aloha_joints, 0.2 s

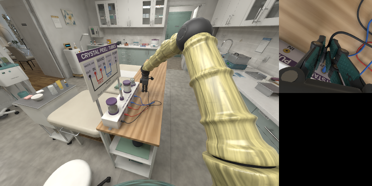R joints 128 7 12 78 -21 -47 -65, 916 -205 102, 10 -2 -100, -98 17 -10, 12. Torso joints 607. Base. Camera 137 -15 623, 81 -14 -57, -17 -99 0
[2.237, 0.128, 0.212, 1.360, -0.361, -0.828, -1.139, 0.11, 0.607, 0.000, 0.000, 0.000]

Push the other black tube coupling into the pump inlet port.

[2.137, 0.080, 0.181, 1.157, -0.318, -0.888, -1.033, 0.00, 0.607, 0.000, 0.000, 0.000]
